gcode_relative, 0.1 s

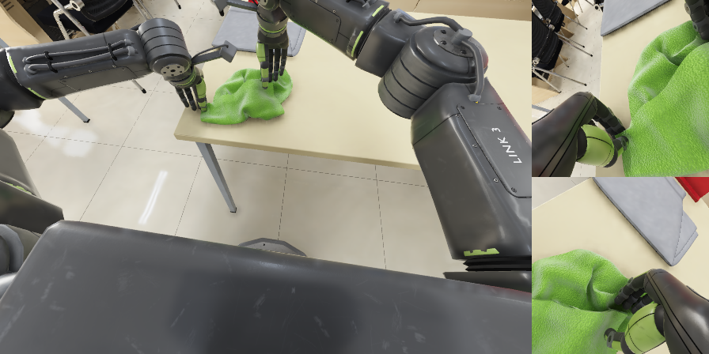R 566 84 46, -35 -4 -94, 93 11 -35, 37, tips 15 22 124, 21 73 125, 4 74 125, -13 73 122, -28 75 109. L 474 237 16, -10 -5 -99, -92 -37 11, 0, tips 14 -45 122, 17 -58 125, 4 -58 125, -13 -53 121, -28 -54 109. Base. Head 9 63. Camera 84 10 425, 45 7 -89, 15 -99 0

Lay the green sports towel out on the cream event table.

T1 G91 G1 X-1.0 Y0.4 Z-0.6 A0.0 B0.3 C0.4 S27.7
T1 M100 (thumb) 0.2 6.7 -1.2
T1 M100 (index) 0.0 -2.6 -0.2
T1 M100 (ring) 0.0 -2.1 0.0
T1 M100 (little) -0.3 -2.5 0.0
